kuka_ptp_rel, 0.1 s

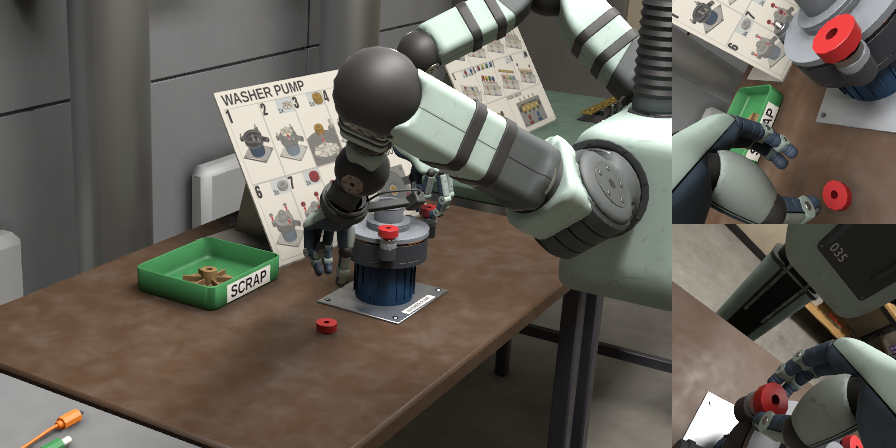R joints 135 7 38 94 16 -77 -146, 393 -52 135, 0 -1 -100, -96 28 0, 21, tips 12 22 104, 20 55 105, 5 55 105, -9 36 47. L joints 141 50 40 135 38 10 -43, 428 166 89, -1 0 -100, -87 50 1, 36, tips 13 -15 105, 20 -64 106, 6 -64 105, -9 -34 55. Torso joints 658. Base. Camera -331 1405 643, 49 -81 -32, -85 -53 3

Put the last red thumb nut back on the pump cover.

R: PTP_REL {A1 0.03, A2 0.02, A3 0.02, A4 0.05, A5 0.01, A6 0.02, A7 0.01}
R: GRIP(5.2)
L: PTP_REL {A1 -1.93, A2 0.14, A3 -0.77, A4 -0.31, A5 -1.41, A6 1.73, A7 -1.54}
